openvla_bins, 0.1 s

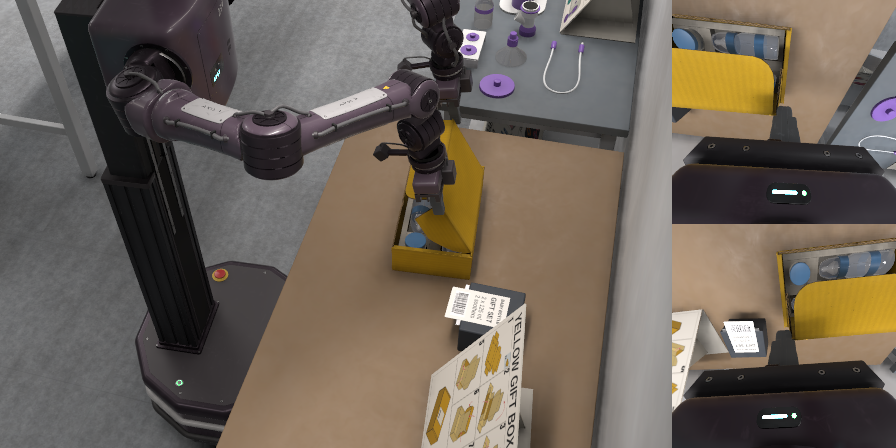R 199 -32 1685, 23 67 70, 21 -74 64, 0. L 255 -227 1856, 22 69 69, 20 -73 65, 0. Base. Camera 1456, -6 -67 -74

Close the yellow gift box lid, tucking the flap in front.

136 128 125 129 126 129 1 136 128 125 127 127 130 0 128 128 128
